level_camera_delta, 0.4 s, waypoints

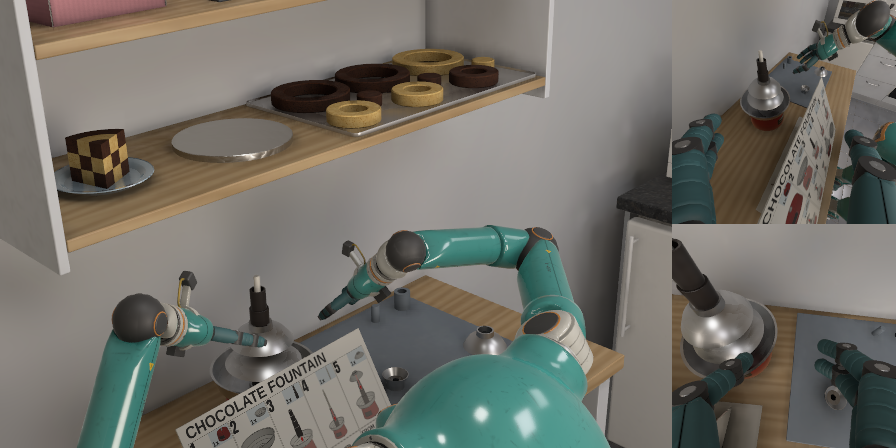R -29 882 1638, -54 69 47, 61 -6 79, 67, tips 0 -42 145, 12 43 146, -12 41 147. L -219 749 1305, 30 55 77, 93 0 -37, 126, tips 0 75 145, 12 -74 147, -12 -74 147. Base. Camera 2002, -1 40 92, 100 4 0

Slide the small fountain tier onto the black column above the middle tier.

R614544580498531499499t500500500i500498500m500500500 L500500500500500500500 B500500500
